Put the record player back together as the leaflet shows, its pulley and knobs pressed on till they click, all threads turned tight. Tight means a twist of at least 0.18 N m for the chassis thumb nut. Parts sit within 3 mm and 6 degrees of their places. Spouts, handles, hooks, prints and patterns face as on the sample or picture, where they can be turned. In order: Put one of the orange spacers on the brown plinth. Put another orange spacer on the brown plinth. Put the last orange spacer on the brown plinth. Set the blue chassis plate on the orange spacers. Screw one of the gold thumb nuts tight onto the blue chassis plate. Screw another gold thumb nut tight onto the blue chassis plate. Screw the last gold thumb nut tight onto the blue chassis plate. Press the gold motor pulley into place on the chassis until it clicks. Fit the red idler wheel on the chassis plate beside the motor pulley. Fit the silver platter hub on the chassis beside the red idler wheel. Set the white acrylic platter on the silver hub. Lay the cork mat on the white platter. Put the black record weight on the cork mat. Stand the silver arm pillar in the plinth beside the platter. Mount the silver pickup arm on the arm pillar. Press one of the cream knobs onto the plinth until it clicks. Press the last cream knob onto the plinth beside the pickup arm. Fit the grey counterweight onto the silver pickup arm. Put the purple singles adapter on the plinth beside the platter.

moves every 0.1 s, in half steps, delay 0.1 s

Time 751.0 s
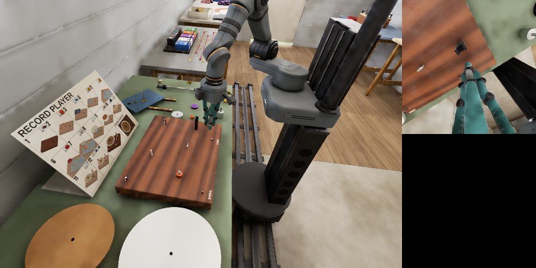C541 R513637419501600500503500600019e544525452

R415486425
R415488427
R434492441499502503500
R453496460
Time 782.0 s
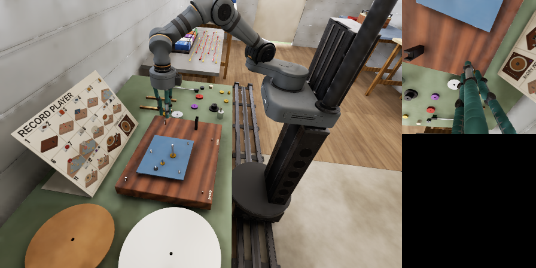C541 R469634430500600500441500419025e518538454

R490500444498490501500
R495500474498494501500
R499498492
hold
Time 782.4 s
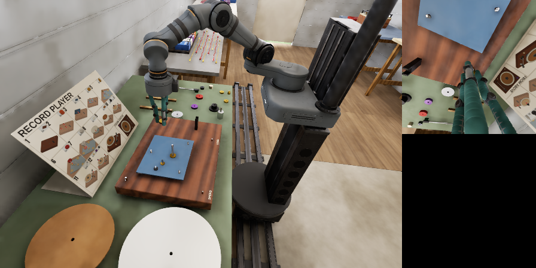C541 R468634423500600500445499416025e517540449

R500500500
B500501500
B500508500
B500522500
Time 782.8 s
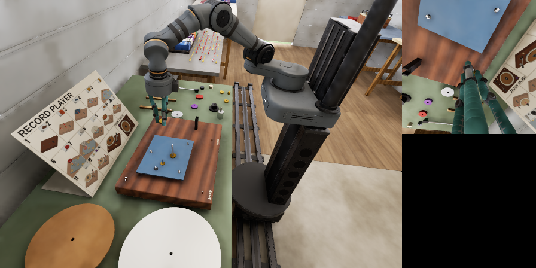C541 R467634422500600499445499416025e517540448

B500538500
B500550500
B500556500
B500557500
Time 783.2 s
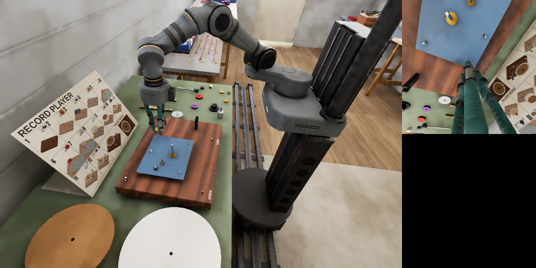C541 R465634405500600499445499416025e515540435

B500552500
B500543500
B500530500
B500513500
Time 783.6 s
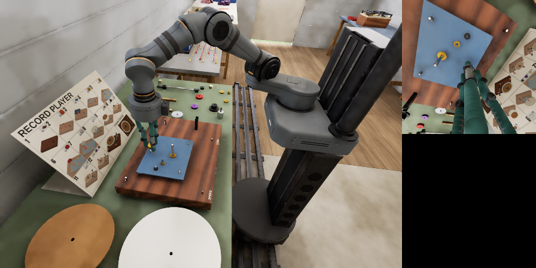C541 R462634382500600500445500416025e511540409

hold
hold
hold
hold
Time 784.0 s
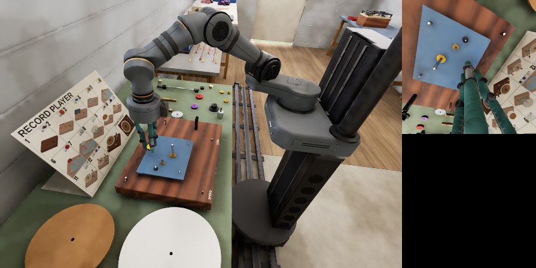C541 R462634383500600499445499416025e511540410

hold
hold
hold
R497504510
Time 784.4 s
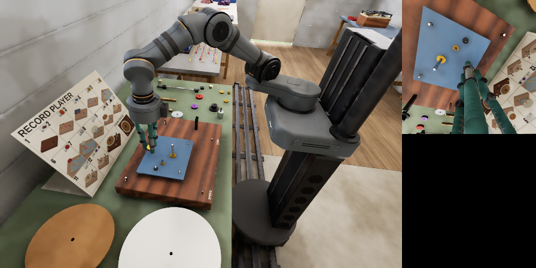C541 R462634383500600499445499416025e511540409

R494508519
R495512521
R497512516
R498512507
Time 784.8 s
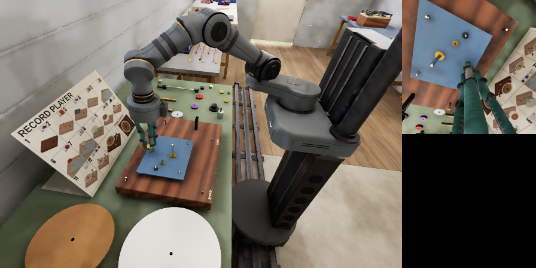C541 R461636387500600499445499416025e511540411

R500512500
R500512500
R500514500
R498514501
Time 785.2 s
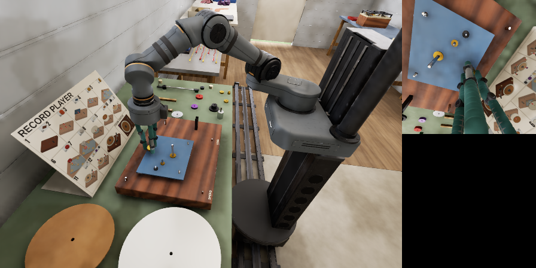C541 R461639387500600500445499416025e510542411

R500514500
R500510500
hold
hold
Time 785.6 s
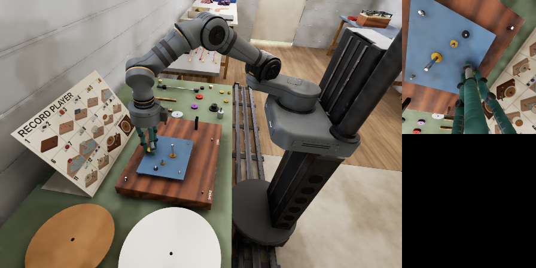C541 R461641387500600499445499416025e510543411

R500502500500544500500
R500502500500588500500
R500502500500606500500
R500502500500606500500
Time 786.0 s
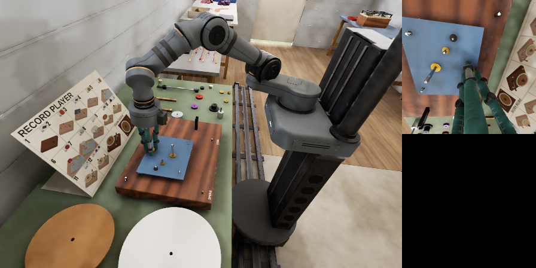C541 R461641387499600500411499454025e510543411

R500502500500606500500
R501502502500606500500e501508504
R501502502500606500500
R501502502500606500500
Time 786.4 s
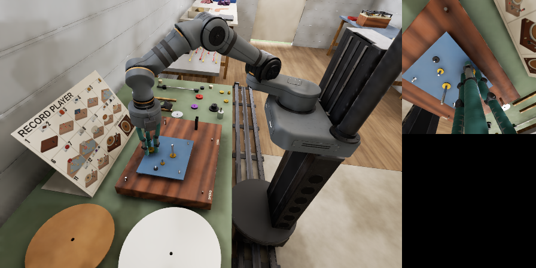C541 R461641387499600500405500531025e510543411

R501502502500606500500
R503502501500606500500
R503502501500606500500
R503502501500606500500
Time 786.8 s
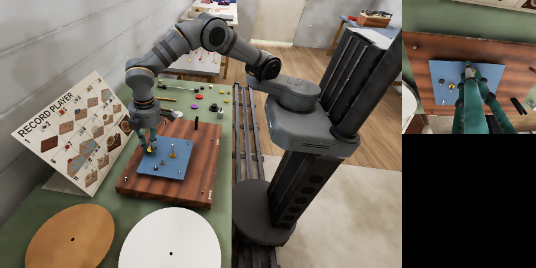C541 R461641387499600500454500589025e510543411

R503502501500608500500
R503502501498606501500
R503502501498606501500e502506506
R503502501500608500500
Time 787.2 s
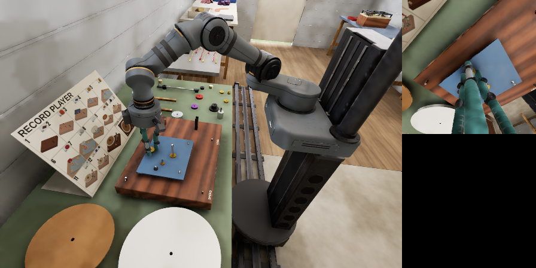C541 R461641387499600500532501595025e510544411

R502502499499606498500
R502502499499606498500
R502502499500606500500
R502502499500608500500
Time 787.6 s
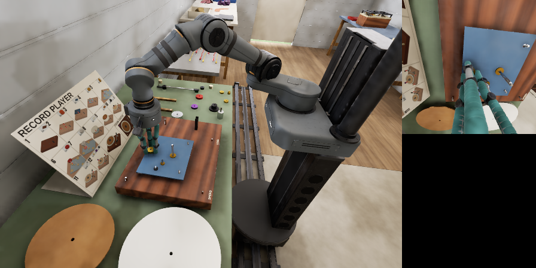C541 R461641387499600500590501544025e510544411

R502502499498606501500
R502502499498606501500e505508507
R502502499500606500500
R502502499500606500500
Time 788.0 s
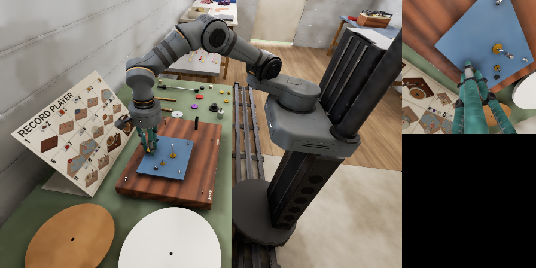C541 R461641387499600500594501467025e510545412

R502502499500606500500
R502502499500600500511
R502502499500566500500
R500502500500528500500
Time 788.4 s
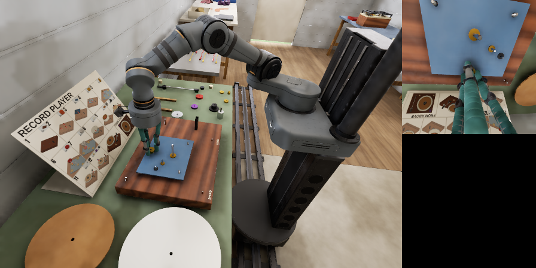C541 R461641387500600500554500416030e510545412

hold
hold
R499498498498500501500
hold
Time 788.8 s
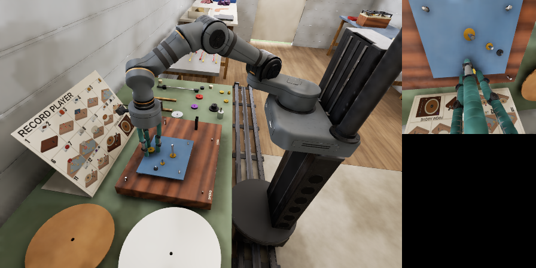C541 R461641387499600500551500414036e510545412

R500500500500500500500
hold
R500500500
hold
hold
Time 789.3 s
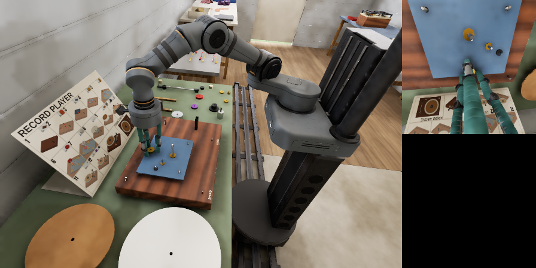C541 R461641387499600500551500414036e510545412

R500500500500454500500
R500500500500408500500
R500500500500388500500
R500500500500386500500
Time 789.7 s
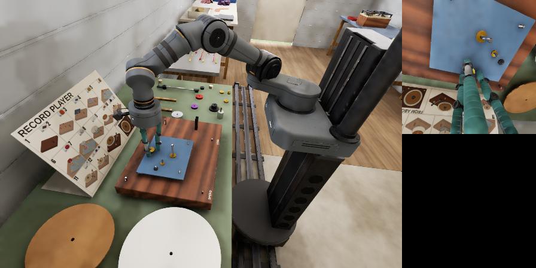C541 R461641387500600499588500453036e510544412

R500500500500388500500
R500500500500388500500e498506501
R500500500500388500500
R500500500500388500500
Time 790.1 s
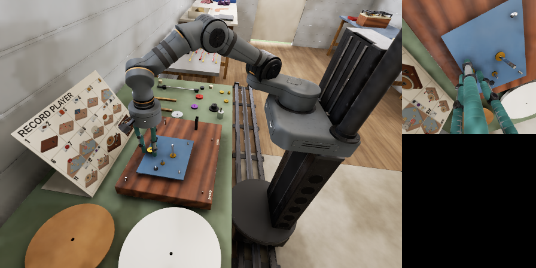C541 R461641387500600499597500523036e510544412

R500500500500388500500
R500500500500388500500
R500500500500388500500
R500500500500388500500
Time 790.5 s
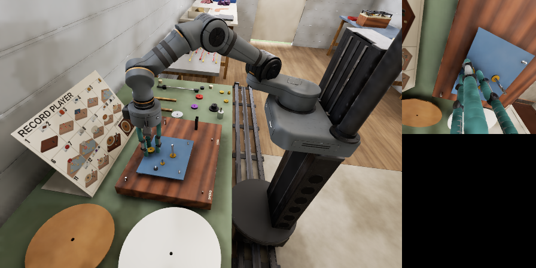C541 R461641387500600499538501592036e510544411

R500500500500388500500
R500500500500388500500
R500500500500388500500
R500500500500388500500e501504502
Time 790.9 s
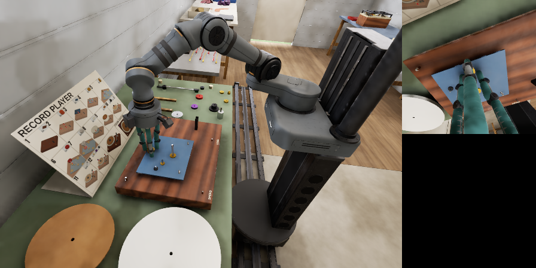C541 R461641387500600499457500590036e510543411

R500500500500388500500
R500500500500388500500
R500500500500388500500
R500500500500388500500
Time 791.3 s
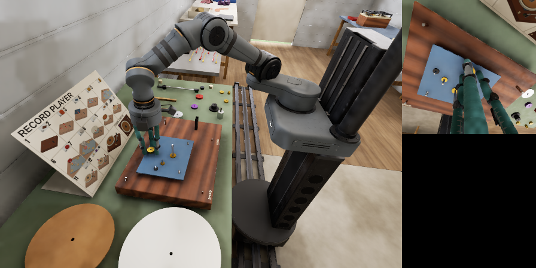C541 R461641387500600499404500529036e510543411

R500500500500388500500
R500500500500390500500
R500502500500388500500
R500502500501388502500e503504501
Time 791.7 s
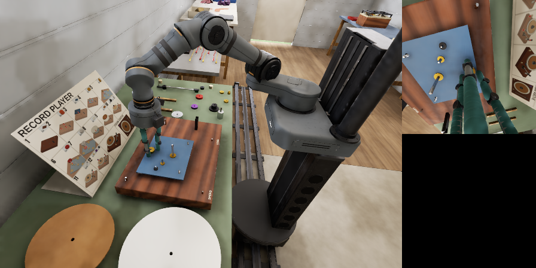C541 R461641387500600499414499449036e509542411

R500500500501388502500
R500498500500396500481
R500500500502430499500
R500502500502470499500
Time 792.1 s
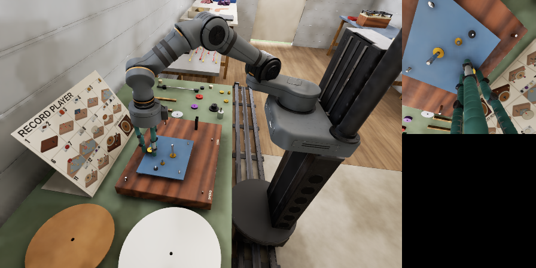C541 R461641387500600499468499405029e509543411

R502500499500492500500
hold
hold
R500500500500546500500
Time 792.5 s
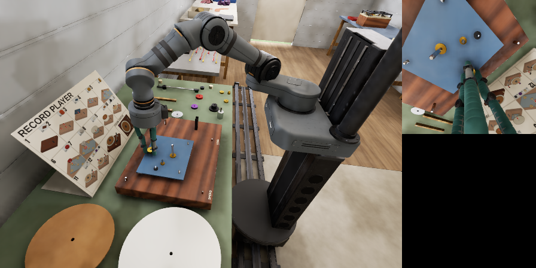C541 R461641387500600499472499404025e509543411

R500500500500594500500
R501500502500612500500
R501500502500610500500
R501500502500612500500e501506504
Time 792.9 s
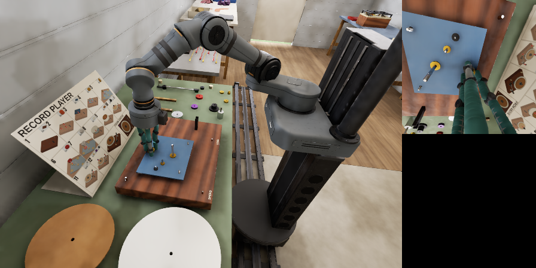C541 R461641387499600500414499449025e509542411

R501500502500612500500
R503500501500614500500
R503500501500612500500
R503500501500612500500
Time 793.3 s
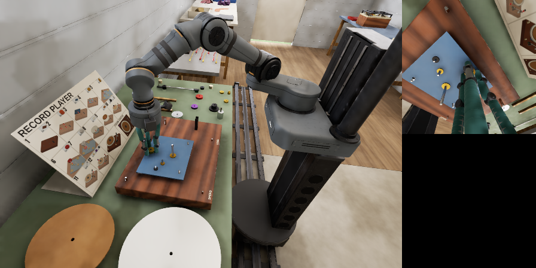C541 R461641387499600500405499530025e510543411

R503500501500612500500
R503500501500612500500
R503500501500612500500e504506505
R503500501498614501500
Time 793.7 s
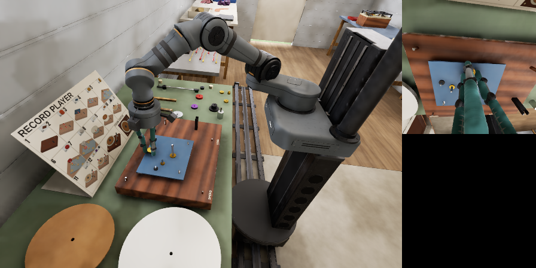C541 R461641387500600500458500591025e510544411

R503500501498614501500
R502500499500614500500
R502500499499612498500
R502500499500612500500
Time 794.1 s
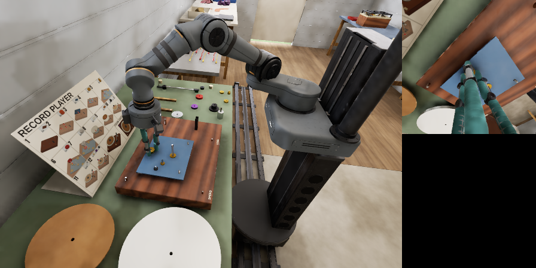C541 R461641387500600500539500592025e510544411

R502500499500612500500
R502500499498612501500
R502500499500614500500e503506503
R502500499500612500500
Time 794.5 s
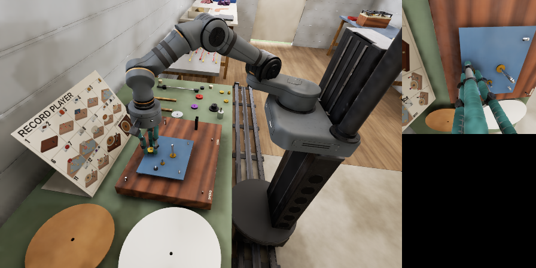C541 R461641387500600500595500532025e510544411

R502500499498612501500
R500500500498612501500
R500500500500612500500
R500500500500612500500
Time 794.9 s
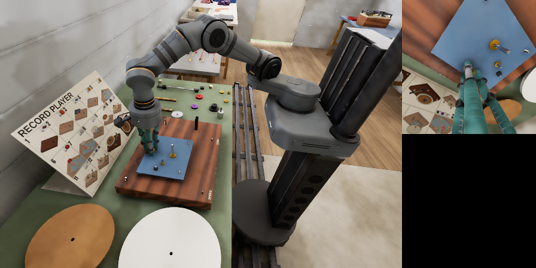C541 R461641387500600500588500452025e510545412

R500500500498606501511
R500500500500570500500
R500500500500528500500
R499500498500508500500
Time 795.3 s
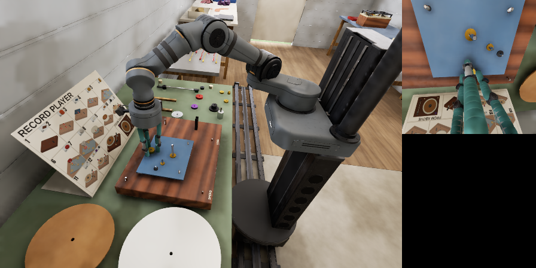C541 R461641387500600500551500414036e510545412

hold
hold
hold
R500500500500452500500e501506502
R500500500500406500500
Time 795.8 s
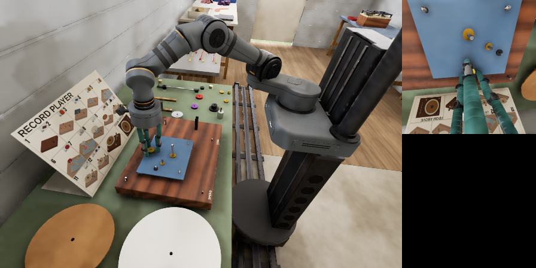C541 R461641387500600500554500416036e510545412

R500500500500390500500
R500500500500388500500
R500500500500388500500
R500500500500388500500
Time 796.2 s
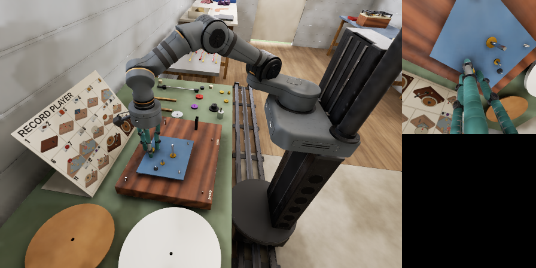C541 R461641387500600500598500482036e510544412

R500500500500388500500
R500500500500388500500
R500500500500388500500
R500500500500388500500e501502502
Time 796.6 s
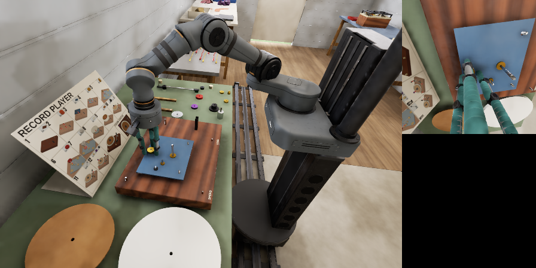C541 R461641387500600500579501561036e510544411

R500500500500388500500
R500500500500388500500
R500500500500388500500
R500500500500388500500
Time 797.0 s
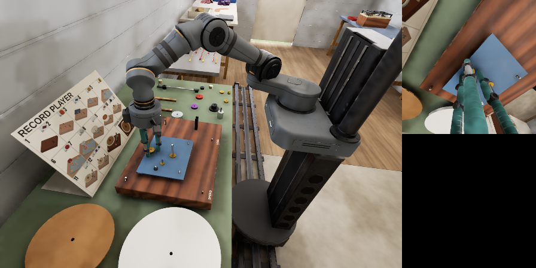C541 R461641387499600499508501600036e510543411

R500498500500388500500
R500500500500388500500
R500500500502388499500e500508500
R500500500502388499500
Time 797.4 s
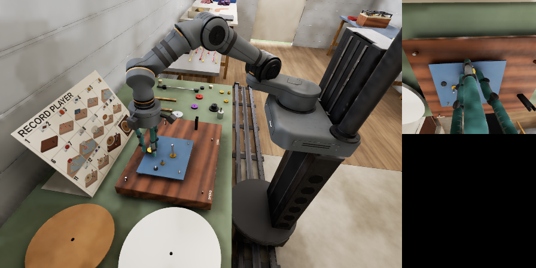C541 R461641387500600499432500573036e510543411

R500500500500388500500
R500500500500388500500
R500500500500388500500
R500500500500388500500
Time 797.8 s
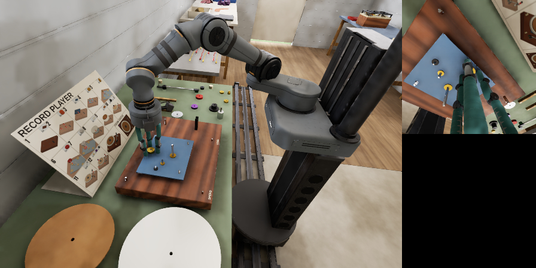C541 R461641387500600500400500509036e510543411

R500500500500388500500
R500500500500388500500
R500500500500388500500
R500500500500394500481
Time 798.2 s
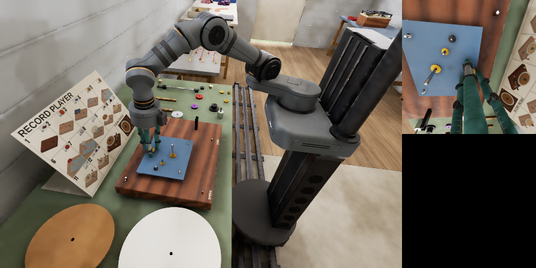C541 R461641387500600499434499425036e509542411

R500500500500430500500
R500500500501470502500
R500500500501492502500
hold
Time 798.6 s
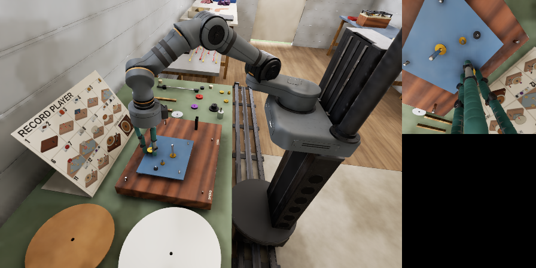C541 R461641387499600499471499404027e509542411

hold
hold
hold
R503500501499548498500e499506503
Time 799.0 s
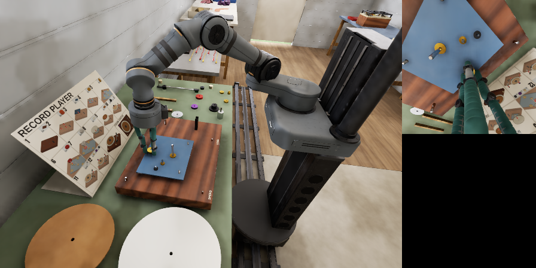C541 R461641387499600499472499404025e510542411

R503500501499594498500
R502500499499610498500
R502500499499612498490
R502500499499612498500
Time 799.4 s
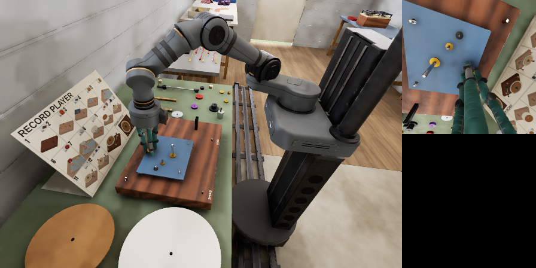C541 R461641387499600500420499440025e510543411

R502500499499614498500e501506504
R502500499499614498500
R502500499497612499500
R502500499498612501500
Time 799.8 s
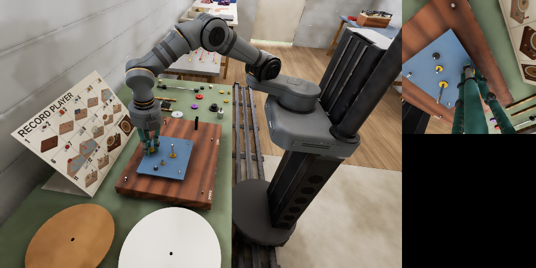C541 R461641387499600500402499520025e510543411

R502500499498612501500
R502500499498612501500
R502500499498612501500
R502500499498614501500e502508506
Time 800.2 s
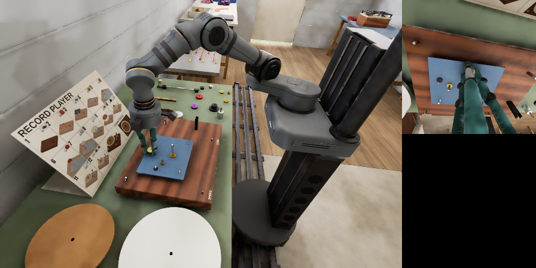C541 R461641387499600500449500586025e510543411

R500500500498612501500
R500500500498612501500
R500500500498612501500
R500500500500612500500
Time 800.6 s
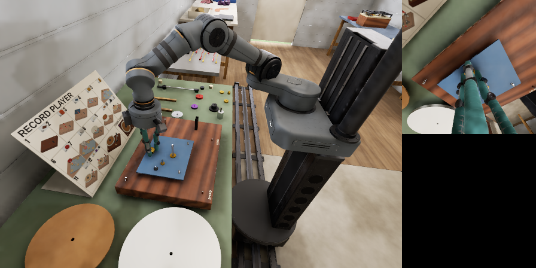C541 R461641387500600500530500596025e510544411

R500500500500612500500
R500500500498612501500
R500500500498612501500
R500500500500614500500
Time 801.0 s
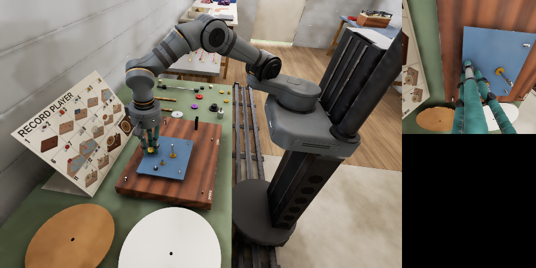C541 R461641387500600500590501543025e510544411

R500500500500614500500e503506503
R501500502500612500500
R501500502500612500500
R501500502500612500500
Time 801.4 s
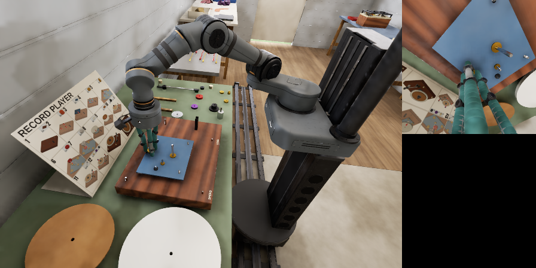C541 R461641387500600500592500461025e510545412

R501500502500604500511
R503500501500570500500
R503500501500530500500
hold
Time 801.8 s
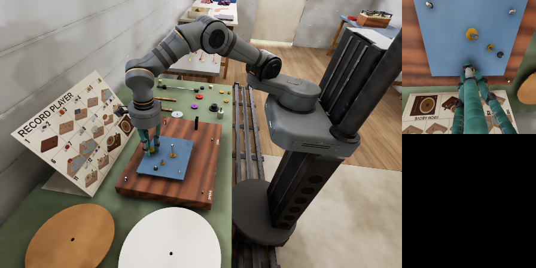C541 R461642387500600500552500415032e510545412

hold
R500500500500500500500
R500500500
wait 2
R500500500500454500500
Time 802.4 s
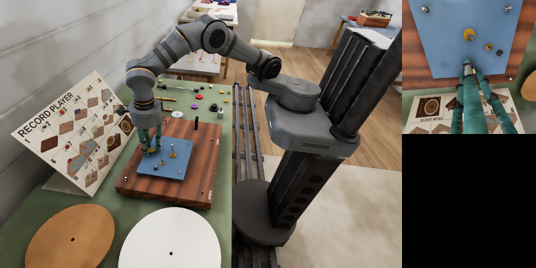C541 R461641387500600500551500414036e510545412

R500500500500408500500
R500500500500388500500e501504502
R500500500500388500500
R500500500500388500500
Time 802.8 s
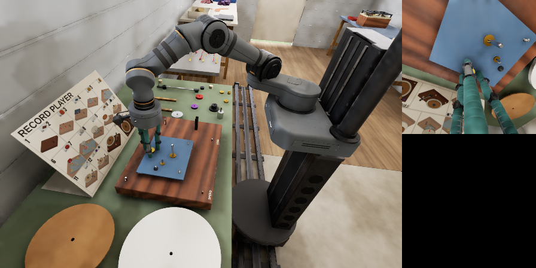C541 R461642387500600500596500471036e510545412

R497500499500386500500
R500500500500388500500
R500500500500388500500
R500500500500388500500
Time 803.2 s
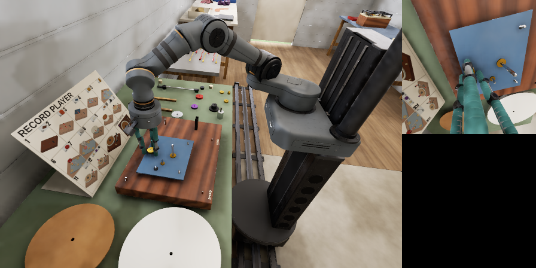C541 R461642387499600500585501552036e510544411

R500500500500388500500
R500500500500388500500
R500500500500388500500e501504502
R500500500500388500500
